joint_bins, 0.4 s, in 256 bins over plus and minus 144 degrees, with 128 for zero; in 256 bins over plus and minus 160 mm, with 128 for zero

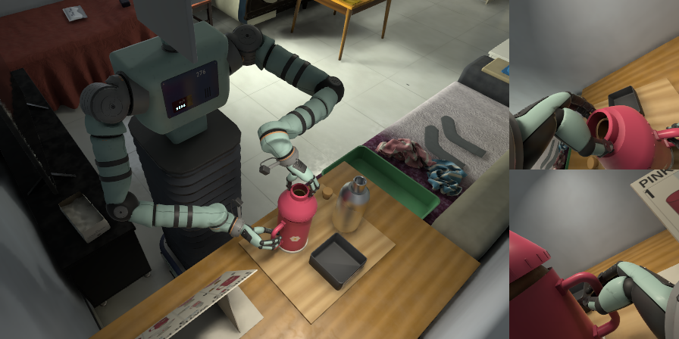R joints 22 22 -60 85 114 33 -14, 462 23 932, 38 89 -26, 92 -40 0, 5, tips 13 30 105, 17 48 105, 3 48 105. L joints 68 39 -67 112 96 -139 163, 453 108 1091, 0 0 -100, -85 -53 0, 47, tips 13 -9 105, 17 -69 105, 3 -68 105. Torso joints 395. Base. Camera 860 -420 1924, -50 43 -75, 63 77 2

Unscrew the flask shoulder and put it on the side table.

128 128 128 129 129 129 127 16 128 128 128 129 129 128 128 128 128 144 135 124 130 141 133 127 103 128 128 128 128 128 128 128 128 128 124 128 128 128
